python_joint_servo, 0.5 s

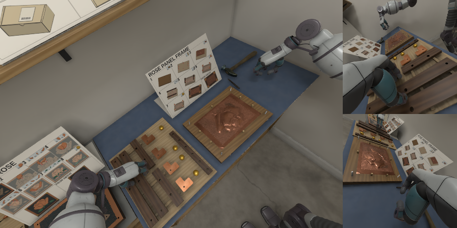R joints 33 32 -5 88 63 -86 -50, 682 -346 906, 0 0 -100, 53 85 1, 11, tips 24 36 133, 26 81 135, 8 54 93. L joints 59 67 -67 75 121 -65 -90, 604 496 865, 1 -3 -100, -16 99 -3, 50, tips 21 -22 153, 30 -93 155, 6 -93 154. Torso joints 556. Base. Camera 341 328 1607, 52 -16 -84, -52 -84 -16
right.servo_j([0.584, 0.565, -0.096, 1.540, 1.106, -1.495, -0.879])
right.gripper.move(0.011)
right.move_thumb(0.024, 0.036, 0.133)
right.move_index(0.026, 0.081, 0.135)
right.move_middle(0.008, 0.054, 0.093)
left.servo_j([1.023, 1.166, -1.175, 1.315, 2.103, -1.134, -1.568])
left.gripper.move(0.050)
left.move_thumb(0.021, -0.022, 0.153)
left.move_index(0.030, -0.093, 0.155)
left.move_middle(0.006, -0.093, 0.154)
torso.move(0.556)
base.move(0.000, 0.000, 0.000)

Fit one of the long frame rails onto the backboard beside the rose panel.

right.move_thumb(0.024, 0.035, 0.133)
left.servo_j([0.993, 1.162, -1.173, 1.316, 2.104, -1.110, -1.583])
left.gripper.move(0.051)
